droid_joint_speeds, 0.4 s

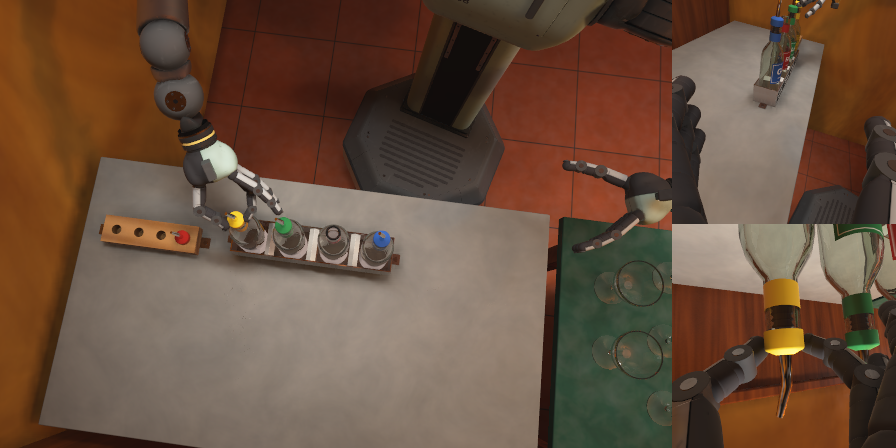R joints 101 75 -107 110 -32 10 -7, 611 -269 242, 54 56 -62, -72 70 1, 23, tips 0 -21 144, 23 78 145, 0 20 146, -23 78 145. L joints -41 39 55 132 -68 37 139, 341 287 255, 47 -85 -22, -86 -50 9, 126, tips 0 76 145, 23 -74 147, 0 -74 147, -23 -74 147. Torso joints 723. Base. Camera 718 -20 1169, -18 -8 -98, -41 91 0

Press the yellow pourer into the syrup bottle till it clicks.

[-0.05, -0.01, -0.01, -0.02, 0.05, -0.01, -0.03, 0.94, 0.000, 0.000, 0.000, 0.000, 0.000, 0.000, 0.000, 0.000, 0.000, 0.000, 0.000, 0.000, 0.00, 0.00, 0.00, 0.00, 0.00, 0.00, 0.01, 0.00, 0.000, 0.000, 0.000, 0.000, 0.000, 0.000, 0.000, 0.000, 0.000, 0.000, 0.000, 0.000, -0.001, 0.000, 0.000, 0.000]
